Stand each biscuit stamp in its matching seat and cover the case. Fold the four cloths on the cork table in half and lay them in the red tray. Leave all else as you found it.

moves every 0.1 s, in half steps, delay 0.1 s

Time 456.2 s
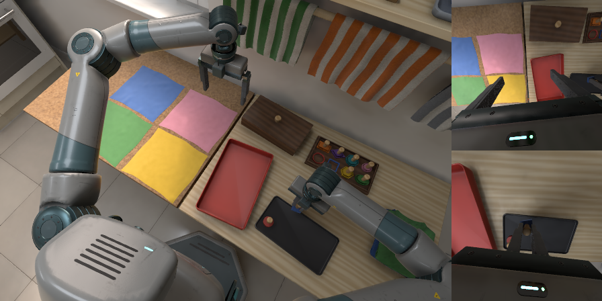C564 R570730305500600500576500435021e625656241 L501674384500600500590500456128e417619374

R581492580500508500500e496488522
R582496584502506498500
R582496584502506498500
R582496584502508498500
R582496584502508498500
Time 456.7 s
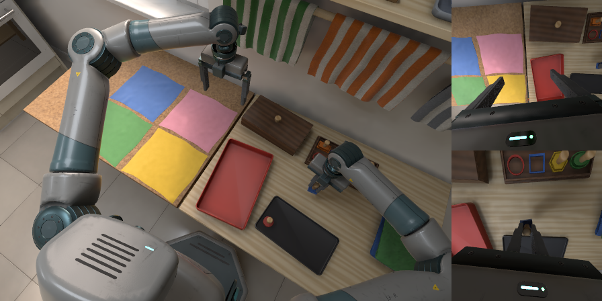C564 R587729323499600499573500432021e624653246 L501674384500600500590500456128e417619374

R582498582502508498500
R582498582502506498500
R582498582502506498500
R580498584502508496500
R577506580502508496500
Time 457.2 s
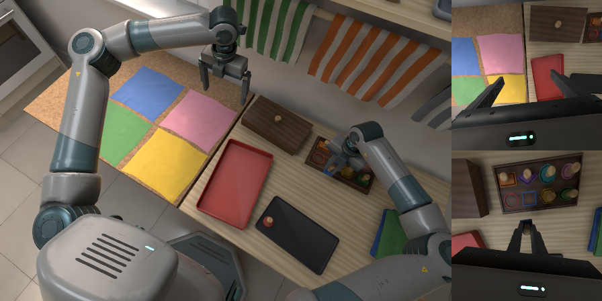C564 R605728341499600499569500428021e621654256 L501674384500600500590500456128e417619374

R564534565
R545564545500504498500e472528554
R524570524
R509558511
R500540502
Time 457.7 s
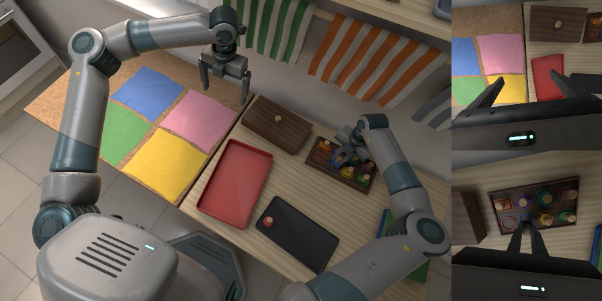C564 R616738352499600499566500425021e615658267 L501674385500600500590500456128e417619374

R498528498
R498518498
R498512498
hold
hold
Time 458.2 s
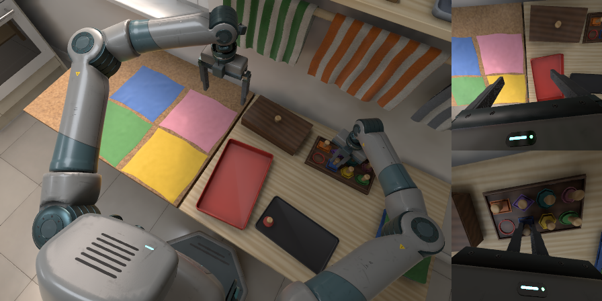C564 R616743352500600499566500425021e615661268 L501674384500600500590500456128e417619374

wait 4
R498496498
hold
hold
hold
R498498498
R498500498502500498500
R498504498
R498506498
R498506498
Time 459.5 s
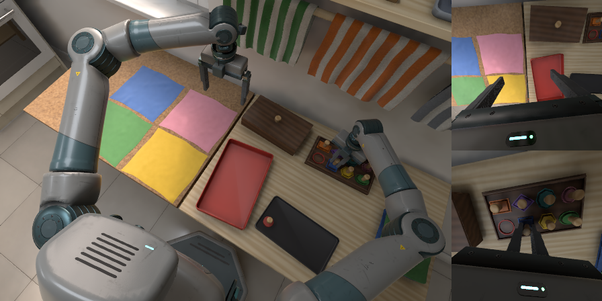C564 R616744352500600500566500425021e615661267 L501674384500600500590500456128e417619374

R498506500
R496506500
R496506500
R498504498
R498504498
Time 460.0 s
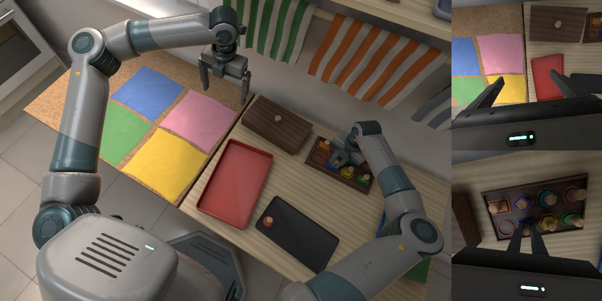C564 R616746352500600500566500425021e615662267 L501674384500600500590500456128e417619374

hold
hold
R498500498
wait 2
R498500498500500500523
hold
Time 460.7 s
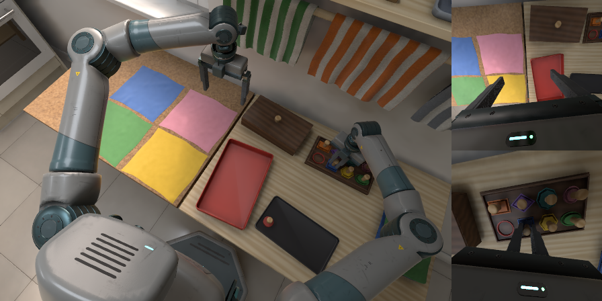C564 R616746352500600500566500425021e615662267 L501674384500600500590500456128e417619374

hold
hold
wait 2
R498480500
R496460498
R488432493
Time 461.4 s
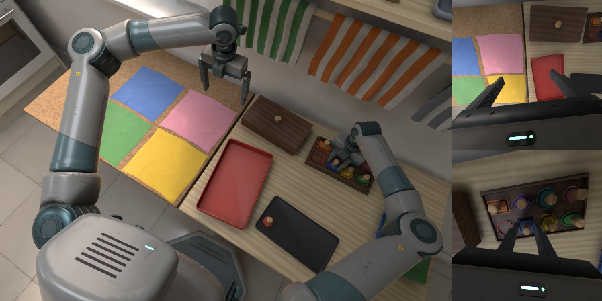C564 R616746352500600500566500425044e615662267 L501674384500600500590500456128e417619374

R477416482
R456426465
R434450445
R416476434
R411490427
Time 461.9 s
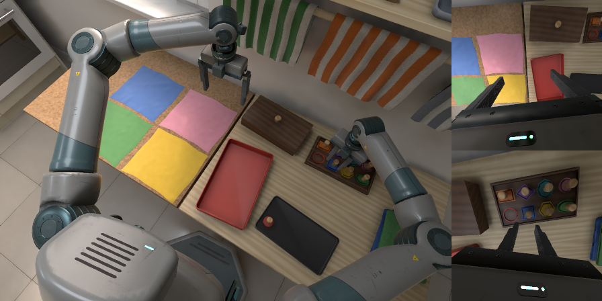C564 R608732346501600501566500425044e618656262 L501674384500600500590500456128e417619374

R409496427
R407498425498498502500
R407498425e510500471
R407500425e508500476
R407500427498498502500e505500484
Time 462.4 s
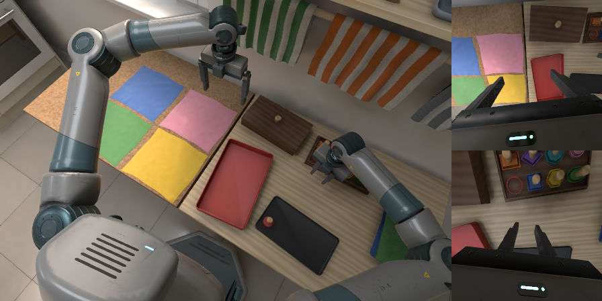C564 R590731330501600501567500426044e622655252 L501674384500600500590500456128e417619374

R407500427e503502490
R407498427
R407498427
R407498425
R407500425498498502500
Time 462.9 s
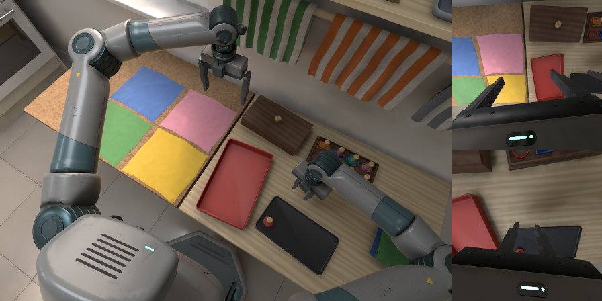C564 R570731315501600501567500426044e623655249 L501674384500600500590500456128e417620374

R407500427
R407500427
R407506427500498500500e490512533
R413516430
R430544445
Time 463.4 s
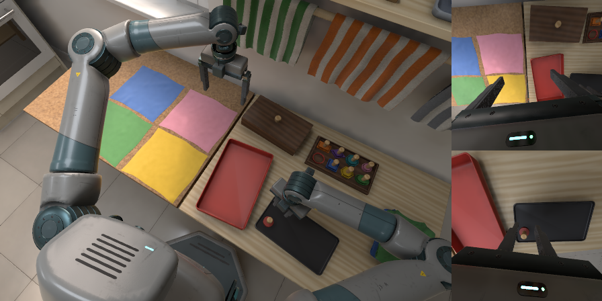C564 R551732300501600501568500427044e622658252 L501674384500600500590500456128e418620374

R453568463498498502500
R473572478
R489558489
R494542496
R498530498
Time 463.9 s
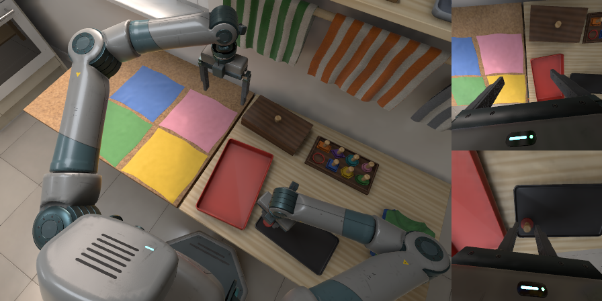C564 R543745293500600500569500428044e619667257 L501674385500600500590500456128e418620374

R498520500
R498512500
hold
hold
hold
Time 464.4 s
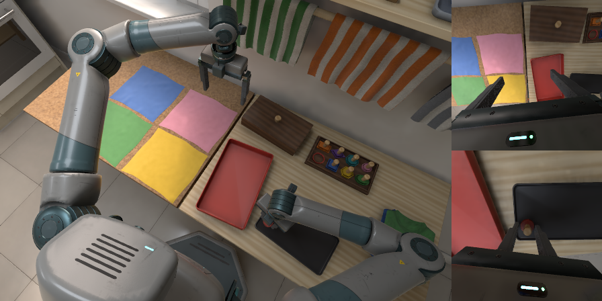C564 R543748293500600500569500428044e618671256 L501674384500600500590500456128e417620374

R500500498500500500495
hold
R500498498500500500495
R498498500
R498498500500500500495
hold
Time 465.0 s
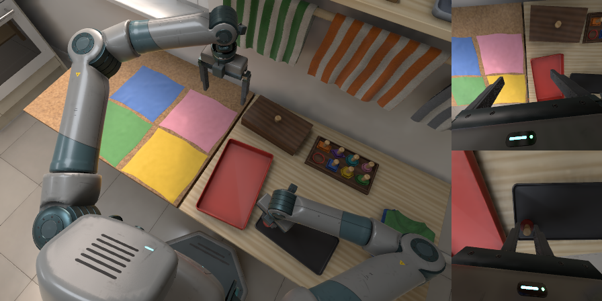C564 R544749293500600500569500428035e618671256 L501674384500600500590500456128e417620374

R498498498500500500495
hold
R498498498500500500495
hold
R498498500500500500495
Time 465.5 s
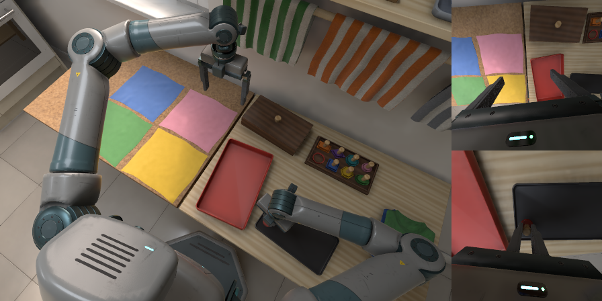C564 R543749293500600500569500428021e618671256 L501674384500600500590500456128e417620374

hold
R498498500502500500495
hold
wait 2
R498482498
R498460498
